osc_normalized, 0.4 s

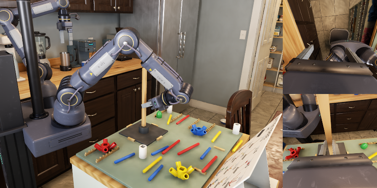R 357 -361 167, -16 87 -48, 98 18 0, 15. L 251 250 407, 0 0 -100, 0 -100 0, 110. Base. Camera -328 -1106 580, 62 71 -33, 76 -65 2

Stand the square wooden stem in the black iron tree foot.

[0.001, 0.001, -0.029, 0.000, 0.000, 0.000, 1.00, 0.000, 0.000, 0.000, 0.000, 0.000, 0.000, -1.00, 0.000, 0.000, 0.000]
